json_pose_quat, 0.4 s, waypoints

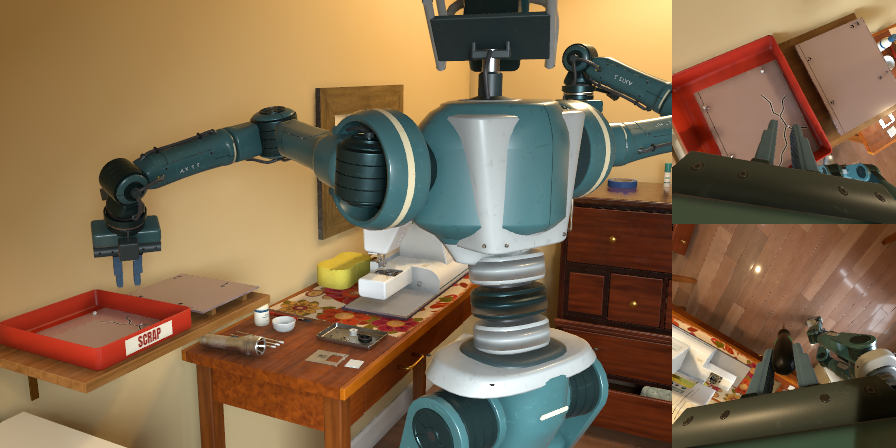R 213 -451 1205, -1 0 -100, -97 24 0, 25. L 422 492 1034, 43 -9 -90, -20 -98 0, 19. Base. Camera -780 810 1382, 83 -52 -21, -54 -84 -2
{"right": {"position": [0.213, -0.451, 1.205], "rotation": [0.002, 0.618, -0.786, -0.001], "gripper": 0.025}, "left": {"position": [0.422, 0.492, 1.034], "rotation": [0.023, 0.970, -0.097, 0.222], "gripper": 0.019}, "base": [0.000, 0.000, 0.000]}

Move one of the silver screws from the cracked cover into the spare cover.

{"right": {"position": [0.213, -0.450, 1.205], "rotation": [0.003, 0.618, -0.786, 0.000], "gripper": 0.000}, "base": [0.003, 0.055, -0.078]}
